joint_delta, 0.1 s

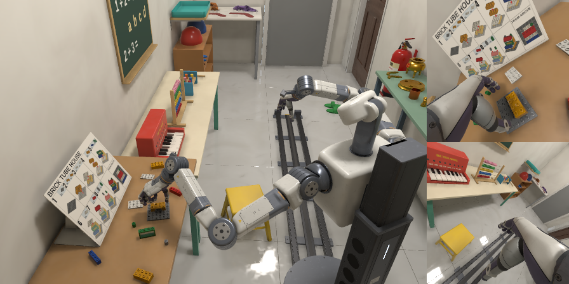R joints 100 22 -74 98 -114 99 -109, 564 -26 234, 0 0 -100, 100 0 0, 96, tips 15 -12 123, 21 106 124, 4 106 125, -13 107 122, -28 104 102. L joints -14 69 37 95 37 -93 56, 399 705 74, 1 0 -100, -31 -95 0, 75, tips 15 -2 124, 24 -91 125, 6 -92 125, -10 -41 64, -22 -40 57. Torso joints 500. Base. Camera -669 869 1076, 77 -31 -56, -39 -92 -2

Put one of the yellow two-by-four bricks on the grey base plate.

L447429646519486494356501t500500500i500500500m500500500r500500501l500500501 B500500500
